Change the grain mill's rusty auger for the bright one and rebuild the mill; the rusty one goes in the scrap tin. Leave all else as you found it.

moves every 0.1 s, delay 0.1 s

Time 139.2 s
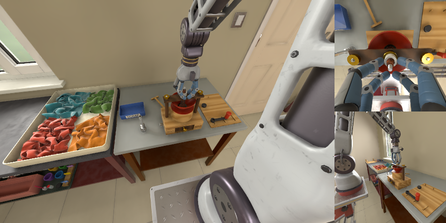C547 R521585358500600500598500521028t518479647i518523646m482511647r482493647e537469282

Rm500495500
Rt500502499i500497499m500497498r500504498
Rt500507498i500491498m500491496r500511495
Rt500502500i500498500m500496499r500502499
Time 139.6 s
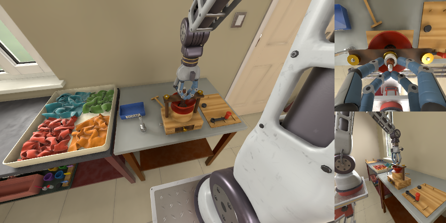C547 R521585358500600500598500521027t518480646i518523646m482508647r482495647e537469282

Rt500501500i500498500m500496499r500504498
Rt500505498i500492497m500490495r500510495
Rt500510496i500485495m500484492r500517491
Rt500510496i500485495m500483492r500518491
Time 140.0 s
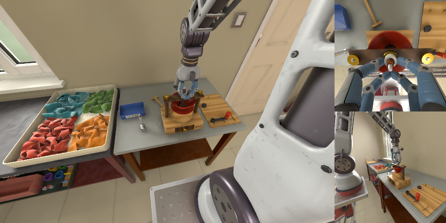C547 R521585358500600500598500521024t518481646i518521646m482507646r482495647e537469282

R500498500t500510496i500485495
R500493500m500483492
R500486500
R500478500t500510497
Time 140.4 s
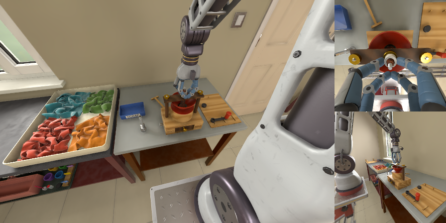C547 R521583358500600500598500521023t518482646i518521646m482507646r482496646e537469281

R500474500
R500473500
R502475502500499500500
R507478504500496500500
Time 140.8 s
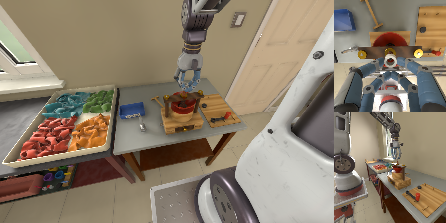C547 R521572358500600500598500521023t518482646i518521646m482507646r482496646e538468276

R515487508500493500500
R524499514500490500500
R533511520499487500500
R539519523500486499500
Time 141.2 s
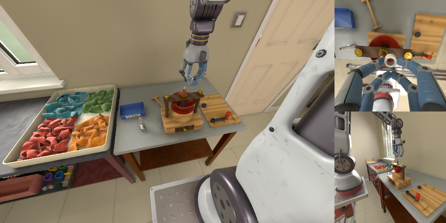C547 R529568362500600500595500532023t518482646i518521646m482507646r482496646e539468276

R542526524500487499500
R541529524500488500500
R541531525500488500500
R540531524501489500500
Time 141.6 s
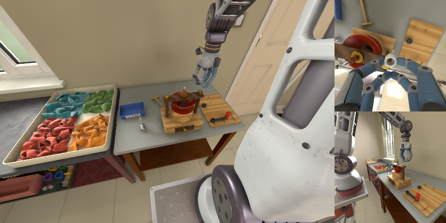C547 R548581374499600499586501551023t518482646i518521646m482507646r482496646e544472292

R539532523501489499500
R538533522500489499500
R537535522500489500500
R537536522501489500500
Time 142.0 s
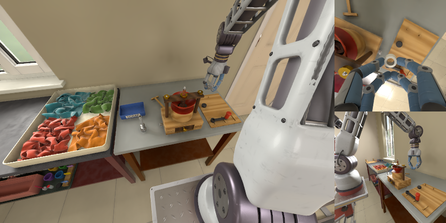C547 R564595383500600499577501564023t518482646i518521646m482507646r482496646e551479307

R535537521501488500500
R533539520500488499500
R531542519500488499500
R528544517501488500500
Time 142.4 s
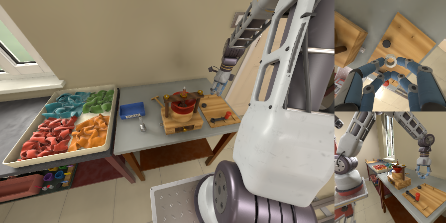C547 R579611392500600499564501577023t518482646i518521646m482507646r482496646e559490321

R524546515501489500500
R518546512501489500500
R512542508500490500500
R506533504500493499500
